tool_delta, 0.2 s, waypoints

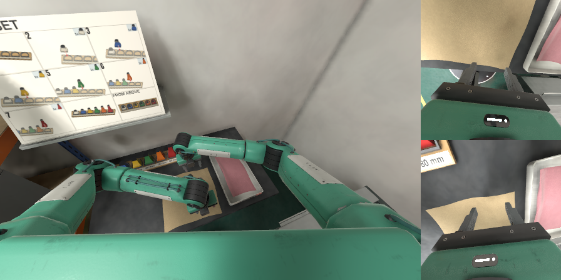R -92 662 374, 11 99 3, 95 -11 31, 66. L -23 661 172, 10 99 5, 94 -11 31, 66. Base. Camera 731, 0 76 65, 100 0 0

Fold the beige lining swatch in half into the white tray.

R492457500509501501500 L491455499509500501500 B500500500
